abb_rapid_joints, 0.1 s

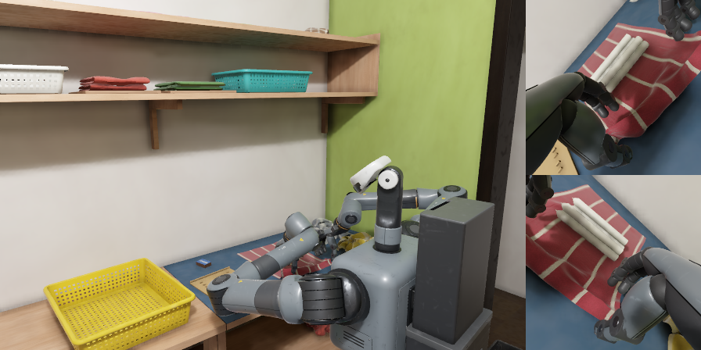R joints 113 115 -113 128 -103 54 -136, 463 -299 49, 0 -1 -100, 100 -7 0, 52, tips 17 14 124, 27 82 125, 6 82 125, -16 82 121. L joints 69 28 -62 116 43 -91 69, 492 -118 52, 0 1 -100, -92 40 0, 53, tips 17 -14 123, 27 -82 124, 6 -84 124, -16 -84 121. Torso joints 465. Base. Camera -389 834 663, 72 -67 -20, -69 -73 -2
T_ROB_R: MoveAbsJ [112.5,115.4,-112.8,128.2,-102.9,53.9,-136.4], vmax, fine, tool0;
T_ROB_R: g_MoveTo 51.8;
T_ROB_R: Set_thumb [17.1,13.7,123.6];
T_ROB_R: Set_index [26.7,82.0,124.9];
T_ROB_R: Set_middle [5.6,82.1,124.6];
T_ROB_R: Set_ring [-15.7,81.7,121.2];
T_ROB_L: MoveAbsJ [69.1,27.5,-61.8,116.1,42.6,-91.1,68.7], vmax, fine, tool0;
T_ROB_L: g_MoveTo 52.7;
T_ROB_L: Set_thumb [17.0,-13.6,123.4];
T_ROB_L: Set_index [26.8,-82.1,124.5];
T_ROB_L: Set_middle [5.6,-83.5,124.3];
T_ROB_L: Set_ring [-15.9,-83.6,121.0];
Set_torso [465.2];
Set_base [0.0,0.0,0.0];

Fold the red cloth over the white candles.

T_ROB_R: MoveAbsJ [110.6,114.2,-113.8,128.4,-105.6,51.5,-134.2], vmax, fine, tool0;
T_ROB_R: Set_thumb [17.2,12.3,123.6];
T_ROB_R: Set_index [26.8,80.0,124.9];
T_ROB_R: Set_middle [5.6,81.6,124.4];
T_ROB_R: Set_ring [-16.0,81.0,121.2];
T_ROB_L: MoveAbsJ [68.2,27.2,-64.3,114.8,40.9,-87.7,68.7], vmax, fine, tool0;
T_ROB_L: g_MoveTo 55.8;
T_ROB_L: Set_thumb [17.0,-10.6,123.4];
T_ROB_L: Set_index [27.0,-81.8,124.5];
T_ROB_L: Set_middle [5.6,-83.4,123.8];
T_ROB_L: Set_ring [-16.0,-83.3,120.9];
Set_torso [464.4];
